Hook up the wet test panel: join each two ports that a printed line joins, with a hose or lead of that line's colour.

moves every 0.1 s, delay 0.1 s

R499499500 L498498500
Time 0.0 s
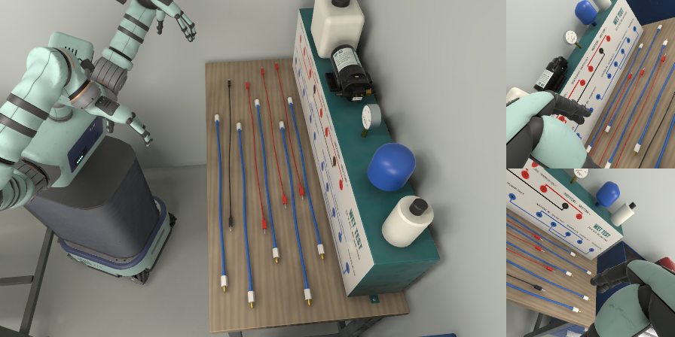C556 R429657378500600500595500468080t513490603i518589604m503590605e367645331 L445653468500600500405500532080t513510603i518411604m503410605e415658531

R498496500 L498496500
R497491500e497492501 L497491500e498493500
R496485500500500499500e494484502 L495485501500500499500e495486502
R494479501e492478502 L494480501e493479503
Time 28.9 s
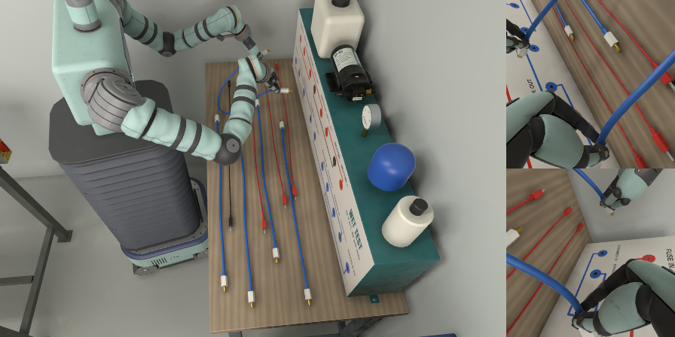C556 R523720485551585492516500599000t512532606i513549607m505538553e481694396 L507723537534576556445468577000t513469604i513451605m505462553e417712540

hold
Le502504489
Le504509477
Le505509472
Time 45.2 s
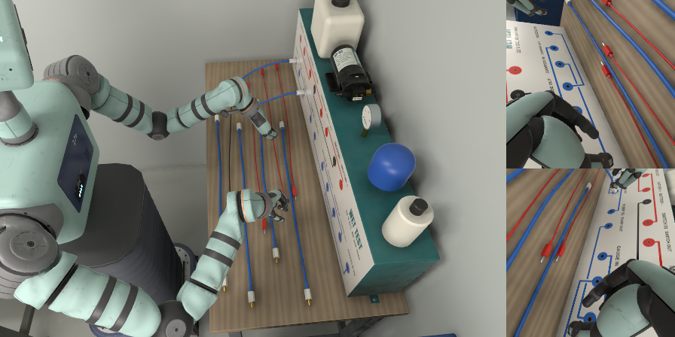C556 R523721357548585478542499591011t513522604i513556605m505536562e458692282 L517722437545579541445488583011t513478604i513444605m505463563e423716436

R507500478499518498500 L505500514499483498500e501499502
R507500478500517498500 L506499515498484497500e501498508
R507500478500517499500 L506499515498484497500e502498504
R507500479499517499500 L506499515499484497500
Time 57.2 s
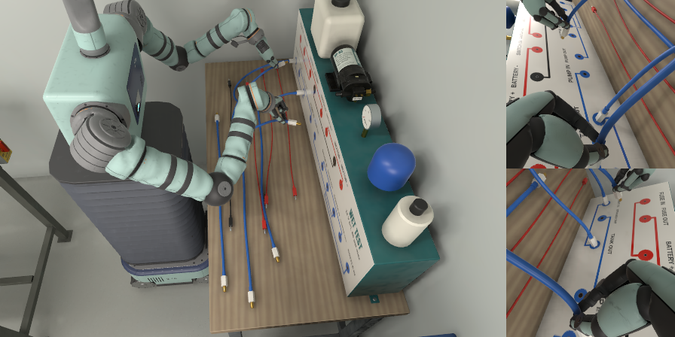C556 R527721452551585484529501596001t514529605i516547606m505538553e477698369 L522720517550584521461500592000t513467604i513450605m506462553e430714523

R506519522501484501500 L507519510500517501500
R510522514501485501500 L511524509500517501500
R512525509501485501500 L513525508500517501500
R513524506501487501500 L513523508500515501500
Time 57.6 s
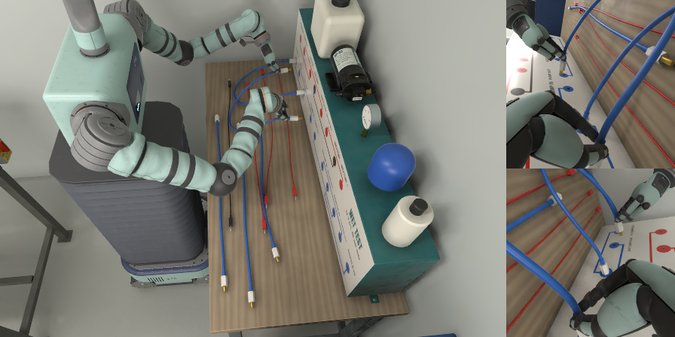C556 R532731460552586496506501600001t514529605i516547606m505538553e479695372 L527731521552585506487500599000t513467604i513450605m506462553e436710525

R508514503501492501500 L508513505500509500500
L501503501
L498498498501500500500
R498497498
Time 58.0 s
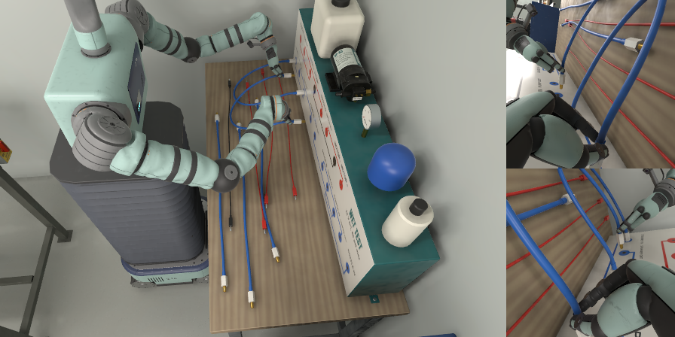C556 R534735461551586500499500600001t514529605i516547606m505538553e480694373 L529735523552585502495500600000t513467604i513450605m506462553e440708524

hold
hold
R504497501 L504498502
R509495502 L508497504500499500500
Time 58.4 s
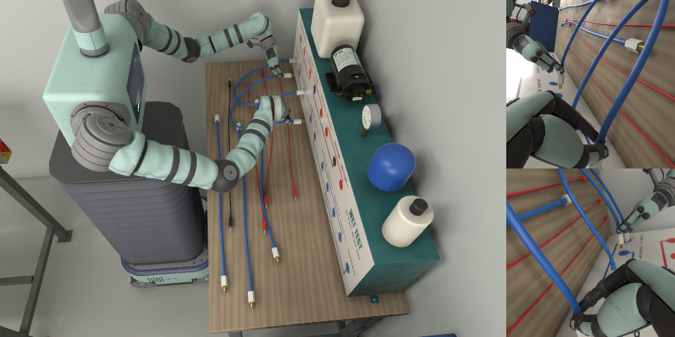C556 R535735461551586500499500600001t514529605i516547606m505538553e480693374 L530735523552585502495500600000t513467604i513450605m506462553e441707524

R509495501500499499500 L509497504500498500500
R507496501 L508498503
R506496500 L506497501
R505497499 L504497500
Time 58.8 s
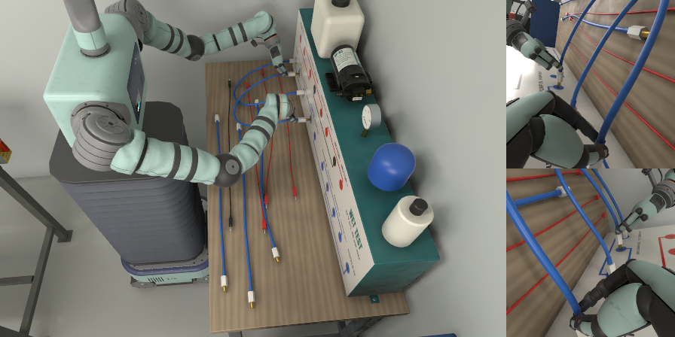C556 R539734462552586501498500600001t514529605i516547606m505538553e481691376 L534735525552586503494500600000t513467604i513450605m506462553e445705524

R502498500 L502497499
L500498499
hold
hold
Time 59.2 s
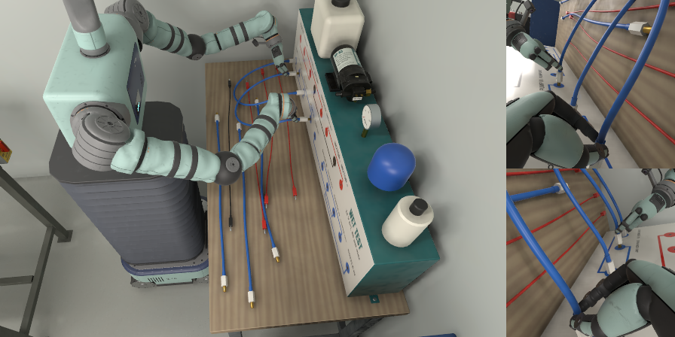C556 R540734462552586501498500600001t514529605i516547606m505538553e482690377 L535735525552586503494500600000t513467604i513450605m506462553e446704524

R502501498501499497500t500516494i500484493 L502499499501499498500t501487495i502513495
R505502498501499494500t500518493i501482492 L505500500501499497500t501485494i502514495
R508502498 L508500500t501485494
R512502498500500498500 L512500500
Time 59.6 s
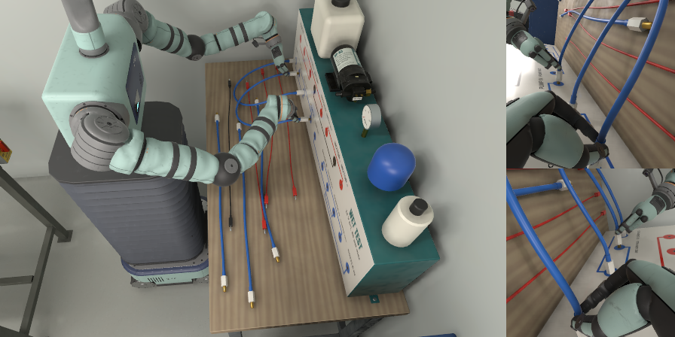C556 R541734462556583502497499600000t513529605i513547606m505538553e481691377 L536735525554584504493500600000t514467604i513450605m506462553e446704523

R514502499 L514501500
R516502498 L514501501
R518502498 L518500502
R518504498t499511496i502488495 L520501503
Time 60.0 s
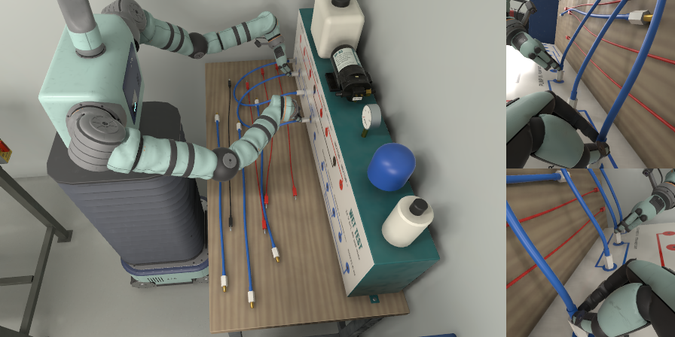C556 R544734463556582503497499600000t515532604i514543605m505538553e482689380 L539735525554584503494500600000t515467604i513450605m506462553e451701523

Rt498506498i501494498m500500501 L517502502
Rt498506498i501496498m500499502 L517503502
R514509498
R513509499m500499503
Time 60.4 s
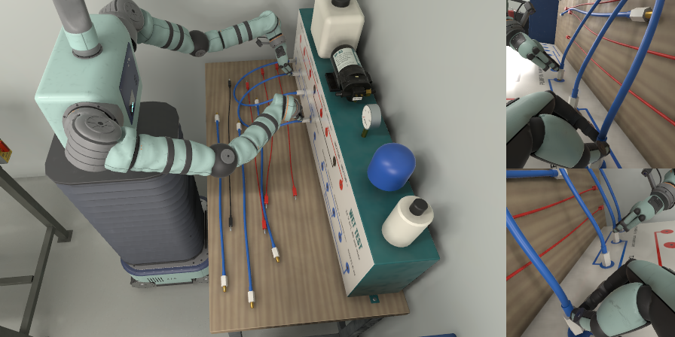C556 R545733462557582503497499600000t519534603i514543605m505537555e482687381 L539735525553585504494500600000t516467604i514450605m505462553e453700522

hold
R511509499i500495499 L515503502
R506505499t494499500i500499499m500500502 L508501501
R500500499t494493501i499507500m500500504 L501499499
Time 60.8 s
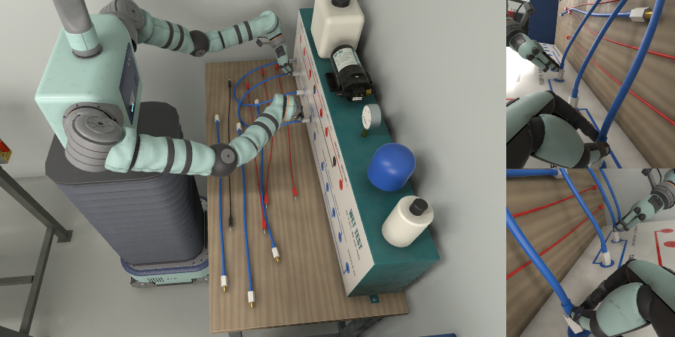C556 R545733462557582502497499600000t519535603i514543605m505536557e482688380 L539735525553584504494500600000t516467604i514450605m505462553e452701523

R500499499t494488502i499513501m500500505 L500498499e491509498
Rt494487502i499513501m500500502
Rt495488501m500500502
Rt498495500
